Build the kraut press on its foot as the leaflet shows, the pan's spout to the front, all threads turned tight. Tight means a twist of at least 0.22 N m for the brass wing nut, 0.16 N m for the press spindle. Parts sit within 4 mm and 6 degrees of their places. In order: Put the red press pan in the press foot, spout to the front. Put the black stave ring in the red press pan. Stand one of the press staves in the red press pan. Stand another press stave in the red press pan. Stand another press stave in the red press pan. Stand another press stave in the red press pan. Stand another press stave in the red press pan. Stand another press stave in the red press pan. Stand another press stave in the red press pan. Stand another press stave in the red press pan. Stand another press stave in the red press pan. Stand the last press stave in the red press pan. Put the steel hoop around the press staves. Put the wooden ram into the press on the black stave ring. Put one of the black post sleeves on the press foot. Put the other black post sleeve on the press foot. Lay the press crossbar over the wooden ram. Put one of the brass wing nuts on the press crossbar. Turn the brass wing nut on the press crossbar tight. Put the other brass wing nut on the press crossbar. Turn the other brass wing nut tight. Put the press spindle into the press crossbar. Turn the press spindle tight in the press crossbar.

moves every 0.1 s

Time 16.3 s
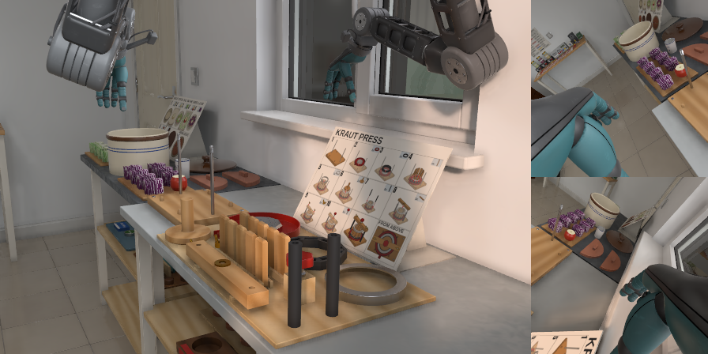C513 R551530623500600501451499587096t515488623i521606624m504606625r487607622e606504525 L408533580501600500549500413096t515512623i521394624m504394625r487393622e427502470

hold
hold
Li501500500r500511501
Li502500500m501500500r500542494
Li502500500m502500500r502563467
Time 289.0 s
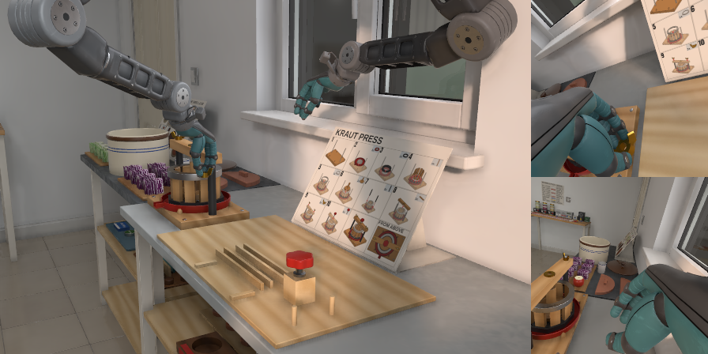C513 R525540612455589506471480594020t515529624i523564625m506564626r490540566e603490512 L460572581500600499458499409013t515467624i524438625m506440625r490457556e405486490

L504462542500480500500t501488497i498508498m500505498e515514511
L504464541501480500500t500490498i499506499m500504499e509517519
L504468540501480500500i499507498e506519527
L504473540500481500500e505520533
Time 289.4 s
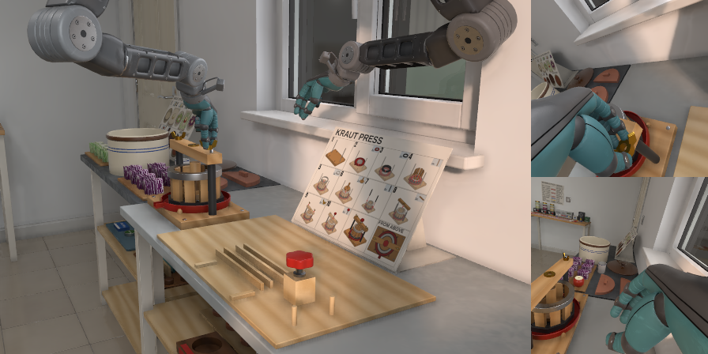C513 R525540612455589506471480594020t515529624i523564625m506564626r490540566e603490512 L461558598500600499486499401014t515468625i524438625m506440625r490457556e410493497

L503480535500483500500t501488496m500505498e505517532
L502488526500487501500t501486495i499507497m500506497e504513527
L501500515500492501500t502485495i499508497e498508521
L500509508e497504512
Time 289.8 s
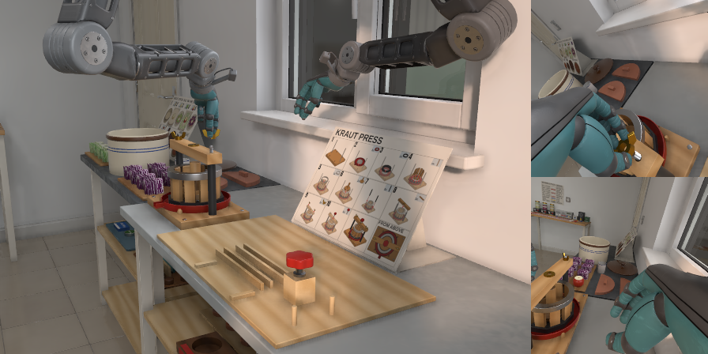C513 R525540612455589506471479594020t515529624i523564625m506564626r490540566e603490512 L462555608499600499503499400013t515467624i524438625m506440625r490457556e411499509

L500509502t501490497i499506498m500504498e499501504
hold
hold
Lm500504499
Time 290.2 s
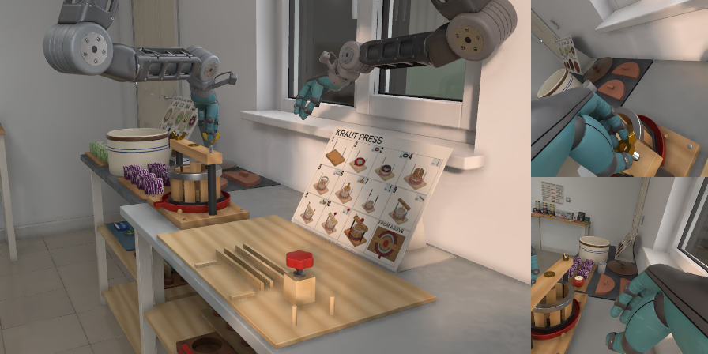C513 R525540612455589506471480594020t515529624i523564625m506564626r490540566e603490512 L462556608499600499502499400013t515467624i524438625m506440625r490457556e410499510

L500500500
L499502500
L499504501
L499505500
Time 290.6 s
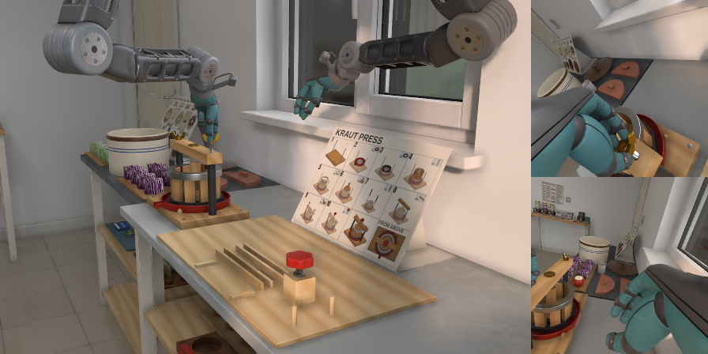C513 R525540612455589506471480594020t515529624i523564625m506564626r490540566e603490512 L462557608500600499502499400013t515467624i524438625m506440625r490457556e410499510

L499505500
L499506500
L500506500
L501505500
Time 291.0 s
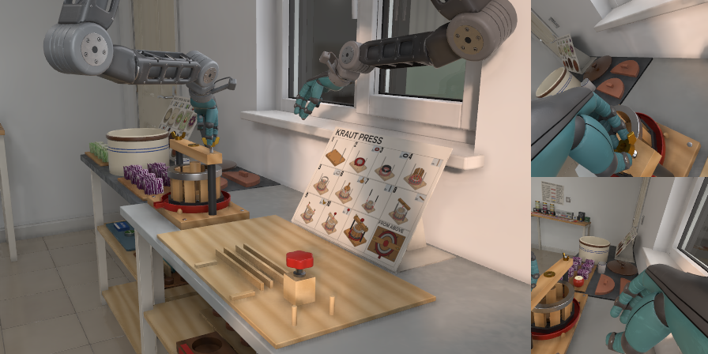C513 R525540612455589506471480594020t515529624i523564625m506564626r490540566e603490512 L462560608500600499502499400013t515467624i524438625m506440625r490457556e410499510

L501505500
L500506500
L500506500
L500505500
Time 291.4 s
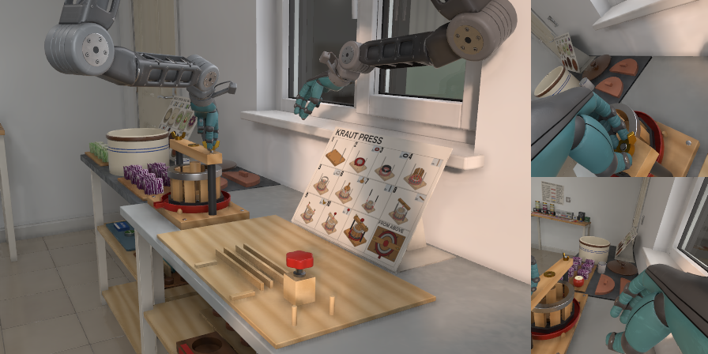C513 R525540612455589506471480594020t515529624i523564625m506564626r490540566e603490512 L462562608499600499502499400013t515467624i524438625m506440625r490457556e411499510

L500503500
L500502500
Lt502488497i498507499m500505498
L500500500t502485495i498508498m500506497
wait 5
Lt501491498i499505499m500503499
Lt500499500i500501500m500501500
Lt500502500i500498500m500498500
Lt500503500i500496500m500496500
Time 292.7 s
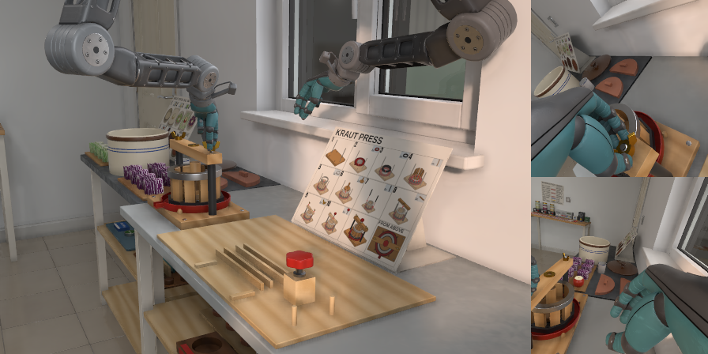C513 R525540612455589506471480594020t515529624i523564625m506564626r490540566e603490512 L462562608500600499502499400016t515469625i524437626m507439625r490457556e411500510

Lt500507500i500492500m500491500r500501501
Lt500510500i500489500m500488500r500501505
Li500493500m500491500r500503506
Lm500496500r500502506
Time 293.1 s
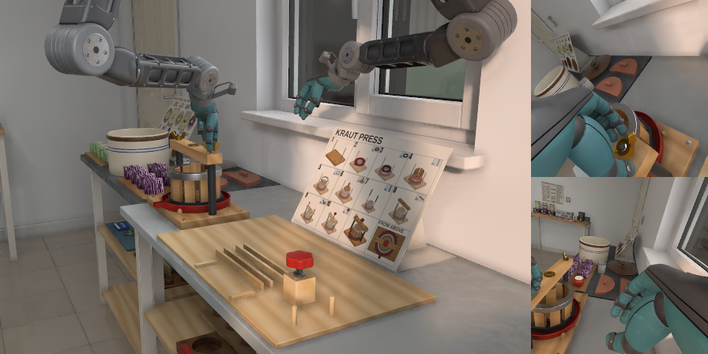C513 R525540612455589506471480594020t515529624i523564625m506564626r490540566e603490512 L462562608500600499502499400036t515478624i524427626m507427625r490459560e411500510

Lr500501505
hold
L499498502t500506500i500494500m500494500r500500502
L496495507501501499500
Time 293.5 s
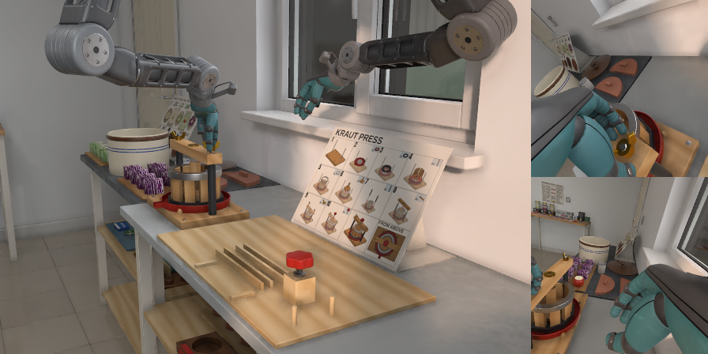C513 R525540612455589506471480594020t515529624i523564625m506564626r490540566e603490512 L462562608500600499502499400041t515481624i524425626m507425625r490460565e411500511

L492494512501502499500
L488496514501503500500
L488498517500504500500
L493499521500505500500
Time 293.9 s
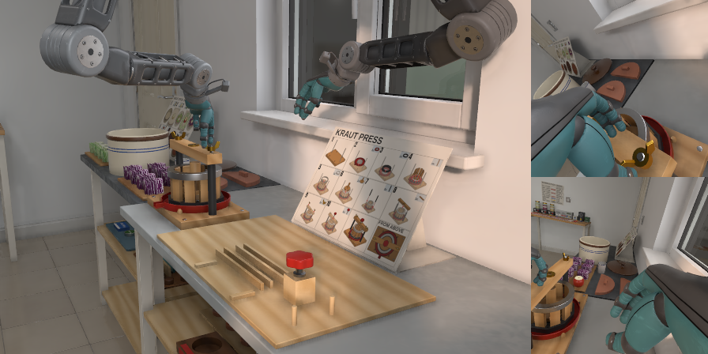C513 R525540612455589506471480594020t515529624i523564625m506564626r490540566e603490512 L458561614500600500498500400049t514485624i524421626m507421625r490460566e407500515

L501499523500505500500
L511499522500505500500t500498500
L519500516500505500500t500497500
L525500507500505500500t501496500
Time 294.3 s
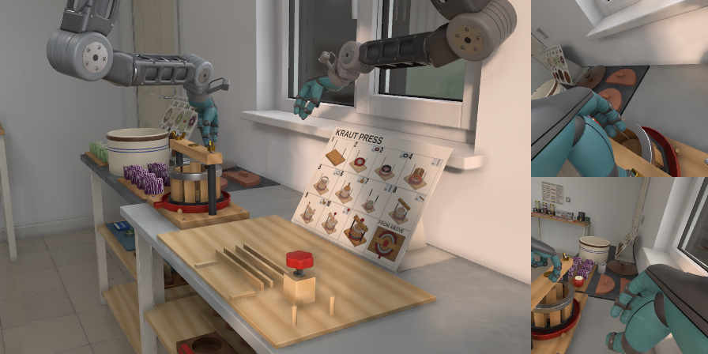C513 R525540612455589506471479594020t515529624i523564625m506564626r490540566e603490512 L461560623500600500491500400053t513488624i524421626m507421625r490460566e407502524

L526500496500505500500t502495500
L522500486500505499500t503497500
L514500478500505500500t504498500
L503501475500505500500t504501500
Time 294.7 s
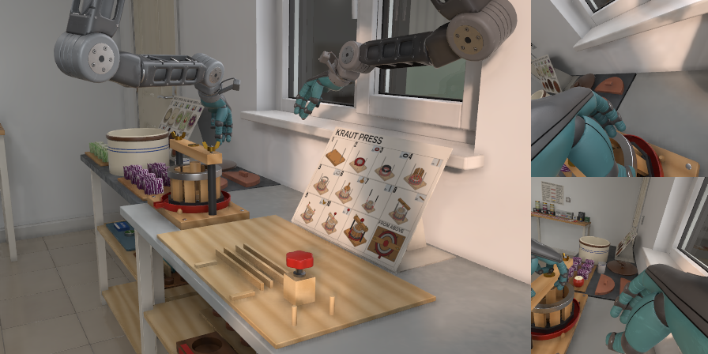C513 R525540612455589506471480594020t515529624i523564625m506564626r490540566e603490512 L469560618500600500483500401046t514482624i524421626m507421625r490460566e409502523

L493501477500505500500
L483501483500505500500t502504500
L478501492500504500500t500505500
L477501503500504500500t498506500e473490507
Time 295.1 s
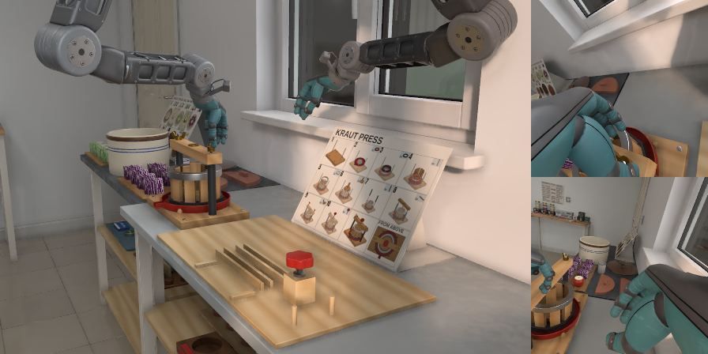C513 R525540612455589506471480594020t515529624i523564625m506564626r490540566e603489512 L464560611500600500476500403047t519483624i524421626m507421625r490460566e401499518

L481500514500505500500t497505500e477493517
L488499522500506500500t496504500
L498499525500505500500t495501500
L509499524500505500500
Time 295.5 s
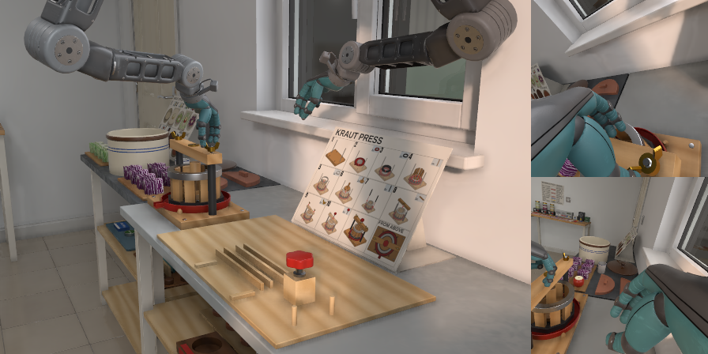C513 R525540612455589506471480594020t515529624i523564625m506564626r490540566e603489512 L459561618500600500469500405055t516491624i524421626m507421625r490460566e395497526

L519499518500505500500t497496500
L525499508501505500500t498495500
L526499496500505500500t500494501
L522500486500505500500t502494501
